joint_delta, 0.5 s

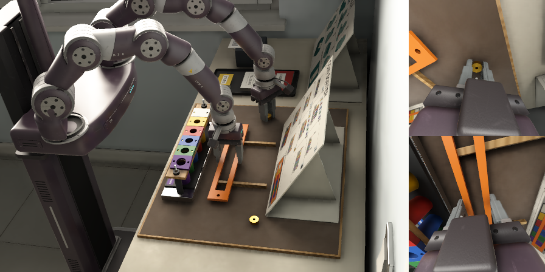R joints -25 43 40 67 5 29 -70, 455 8 36, 0 5 -100, 100 1 0, 57. L joints 7 56 26 62 0 35 136, 536 249 26, 0 0 -100, 60 80 0, 23. Torso joints 755. Base. Camera 804 -1191 1071, -26 75 -60, 96 24 -12

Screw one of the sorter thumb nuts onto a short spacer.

R505434497541495528500515 L500499500501500500500490 B500500500
